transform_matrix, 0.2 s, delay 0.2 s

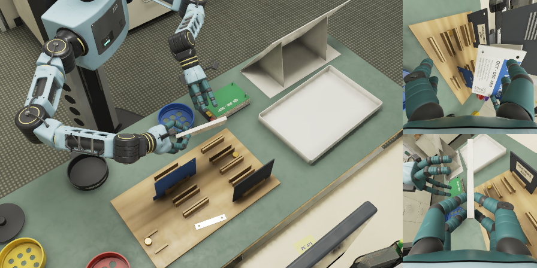R 554 -311 241, 36 78 -51, 66 -60 -45, 4, tips 19 -9 129, 19 11 130, -19 11 130, -19 -9 130. L 564 -156 215, 59 -47 -66, 43 -52 74, 112, tips 19 71 129, 19 -71 128, -19 -70 128, -19 70 129. Base. Camera 914 -971 1297, -24 53 -81, 91 41 0
right matrix: 0.657 0.660 0.364 0.554 0.172 -0.601 0.780 -0.311 0.734 -0.450 -0.508 0.241; gripper: 0.004; thumb: 0.019 -0.009 0.129; index: 0.019 0.011 0.130; middle: -0.019 0.011 0.130; ring: -0.019 -0.009 0.130
left matrix: 0.689 0.426 0.586 0.564 0.717 -0.516 -0.468 -0.156 0.102 0.743 -0.661 0.215; gripper: 0.112; thumb: 0.019 0.071 0.129; index: 0.019 -0.071 0.128; middle: -0.019 -0.070 0.128; ring: -0.019 0.070 0.129
base: 0.000 0.000 0.000

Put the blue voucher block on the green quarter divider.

right matrix: 0.656 0.661 0.364 0.554 0.171 -0.600 0.781 -0.311 0.735 -0.450 -0.507 0.241; gripper: 0.000; thumb: 0.019 0.015 0.114; index: 0.019 -0.027 0.101; middle: -0.019 -0.027 0.101; ring: -0.019 0.029 0.100
left matrix: 0.719 0.209 0.663 0.562 0.676 -0.434 -0.596 -0.213 0.163 0.876 -0.453 0.247; thumb: 0.019 0.070 0.130; index: 0.019 -0.070 0.129
